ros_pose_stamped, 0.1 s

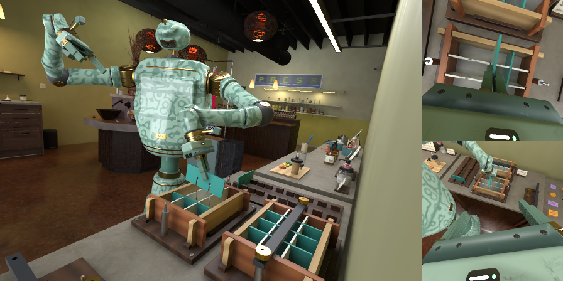R 396 -170 1329, 8 78 -62, 98 4 19, 110. L 435 294 994, 19 41 -89, 91 -42 0, 4. Base. Camera 1113 422 1245, -97 -18 -18, -20 98 10
right_pose: {position: {x: 0.3962, y: -0.1695, z: 1.3286}, orientation: {x: -0.593, y: -0.676, z: -0.358, w: 0.252}}
right_gripper: {position: 0.1100}
left_pose: {position: {x: 0.4352, y: 0.2935, z: 0.9938}, orientation: {x: -0.820, y: -0.522, z: -0.198, w: 0.125}}
left_gripper: {position: 0.0041}
base: {forward: 0.0000, left: 0.0000, turn_left: 0.000}

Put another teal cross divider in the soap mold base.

right_pose: {position: {x: 0.3959, y: -0.1692, z: 1.3287}, orientation: {x: -0.593, y: -0.676, z: -0.358, w: 0.252}}
left_pose: {position: {x: 0.4344, y: 0.2940, z: 0.9854}, orientation: {x: -0.818, y: -0.525, z: -0.197, w: 0.126}}
left_gripper: {position: 0.0002}
base: {forward: 0.0000, left: 0.0001, turn_left: 0.000}
